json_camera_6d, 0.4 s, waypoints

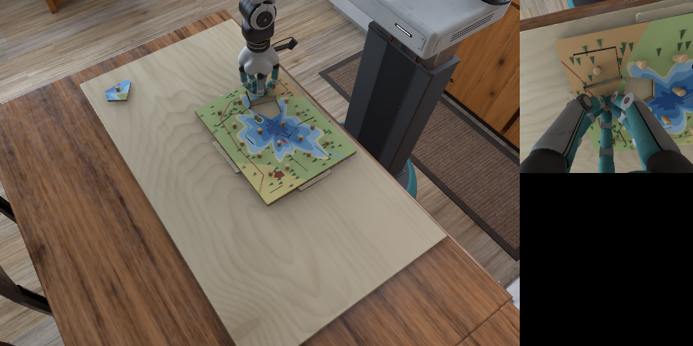R -2 -240 1151, 1 53 85, -50 74 -45, 7, tips 0 -10 147, 11 -3 147, 7 10 147, -7 10 148, -10 -3 147. Base. Camera 907, -1 -53 -85
{"arm": {"position": [-0.002, -0.240, 1.151], "rotation": [0.867, 0.417, -0.272, -0.497, 0.740, -0.452], "gripper": 0.007, "thumb": [0.000, -0.010, 0.147], "index": [0.011, -0.003, 0.147], "middle": [0.007, 0.010, 0.147], "ring": [-0.007, 0.010, 0.148], "little": [-0.010, -0.003, 0.147]}, "base": [0.000, 0.000, 0.000]}

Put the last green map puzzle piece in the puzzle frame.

{"arm": {"position": [-0.001, -0.237, 1.157], "rotation": [0.868, 0.415, -0.274, -0.497, 0.741, -0.452], "gripper": 0.000, "thumb": [0.000, -0.001, 0.143], "index": [0.002, 0.001, 0.142], "middle": [0.001, 0.001, 0.141], "ring": [0.000, 0.000, 0.142], "little": [0.000, 0.000, 0.141]}, "base": [0.000, 0.000, 0.000]}
